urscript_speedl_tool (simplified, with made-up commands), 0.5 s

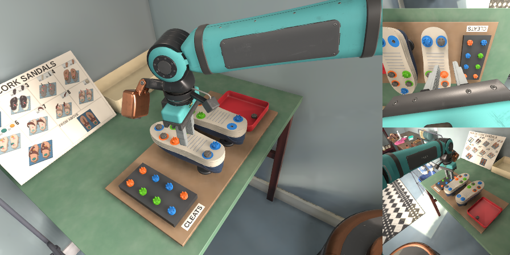R -57 446 458, 1 100 1, -39 1 -92, 32. Camera 610, -7 67 74, 99 10 0

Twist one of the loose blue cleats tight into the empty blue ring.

speedl(in_tool([-0.053, 0.124, 0.143, -0.01, 0.00, -0.04]), a=5)
rq_move(181)
